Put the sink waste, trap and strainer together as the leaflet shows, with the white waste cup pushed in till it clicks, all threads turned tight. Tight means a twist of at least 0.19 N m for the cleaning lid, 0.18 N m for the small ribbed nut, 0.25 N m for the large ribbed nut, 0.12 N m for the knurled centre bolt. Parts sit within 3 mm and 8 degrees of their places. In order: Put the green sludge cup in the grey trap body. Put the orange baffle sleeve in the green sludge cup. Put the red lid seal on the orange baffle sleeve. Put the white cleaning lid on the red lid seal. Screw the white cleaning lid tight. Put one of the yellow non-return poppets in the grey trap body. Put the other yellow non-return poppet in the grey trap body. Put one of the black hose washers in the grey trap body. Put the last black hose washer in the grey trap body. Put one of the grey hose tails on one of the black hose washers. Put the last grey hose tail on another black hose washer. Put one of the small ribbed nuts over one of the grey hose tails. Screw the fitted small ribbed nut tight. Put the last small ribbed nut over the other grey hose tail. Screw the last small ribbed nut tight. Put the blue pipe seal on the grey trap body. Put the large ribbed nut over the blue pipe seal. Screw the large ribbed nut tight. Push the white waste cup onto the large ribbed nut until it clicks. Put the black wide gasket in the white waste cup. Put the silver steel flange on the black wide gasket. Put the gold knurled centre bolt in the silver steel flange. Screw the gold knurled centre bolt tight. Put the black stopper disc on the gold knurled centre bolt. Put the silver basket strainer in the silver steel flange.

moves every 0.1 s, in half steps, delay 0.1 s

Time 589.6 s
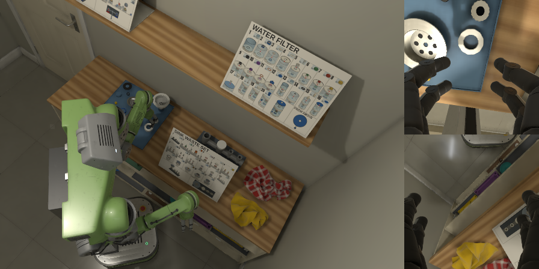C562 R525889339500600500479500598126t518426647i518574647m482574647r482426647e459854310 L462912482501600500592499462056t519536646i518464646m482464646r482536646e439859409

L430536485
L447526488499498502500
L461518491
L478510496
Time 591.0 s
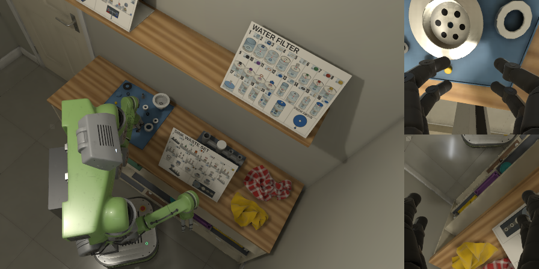C562 R525889339500600500479500598126t518426647i518574647m482574647r482426647e459854310 L444921478500600500593500463056t519536646i518464646m482464646r482536646e438862402

B501499500
B507493500
B518484500
B527475500
B528474500
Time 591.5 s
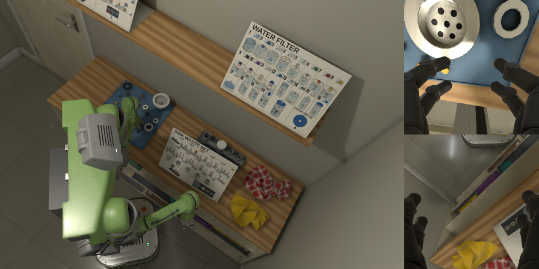C562 R528888336501600499479501598126t518426647i518574647m482574647r482426647e467854306 L448921476501600500593499463056t519536646i518464646m482464646r482536646e446861397

B521480500
B510491500
hold
hold
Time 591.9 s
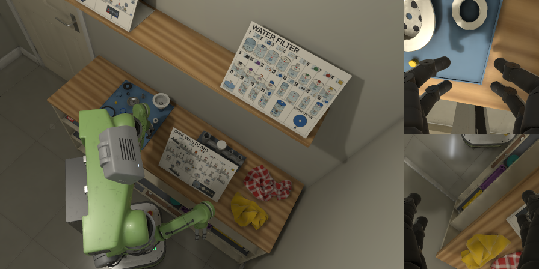C562 R542890328499600501479499598126t518426647i518574647m482574647r482426647e473854301 L461920468499600501593501463056t519536646i518464646m482464646r482536646e453862393

hold
hold
hold
hold
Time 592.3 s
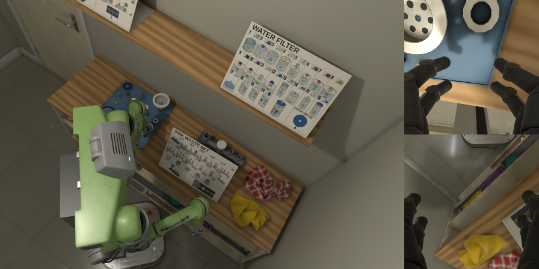C562 R537888331501600500479501598126t518426647i518574647m482574647r482426647e473854302 L456921471501600500593499463056t519536646i518464646m482464646r482536646e452862393

hold
hold
hold
hold
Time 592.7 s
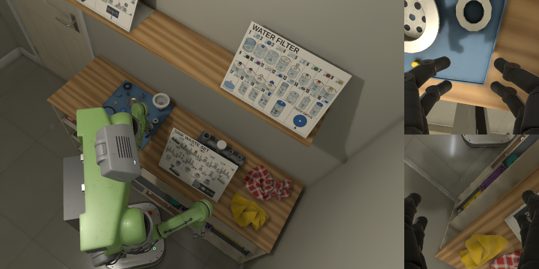C562 R540889330500600500479500598126t518426647i518574647m482574647r482426647e473854302 L459921470500600500593500463056t519536646i518464646m482464646r482536646e452862393

R498504501 L498506499
R501520498e500518500 L501518498e500518500
R503534497e500532500 L502530499e500532500
R501538496e500538500 L501534498e500538500
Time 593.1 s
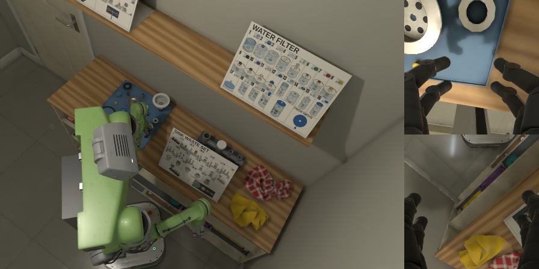C562 R538892330500600500479500598126t518426647i518574647m482574647r482426647e473858302 L458924470500600500593500463056t519536646i518464646m482464646r482536646e452865393

R499526498e500528500 L501526498e500530500
L498512499
hold
hold
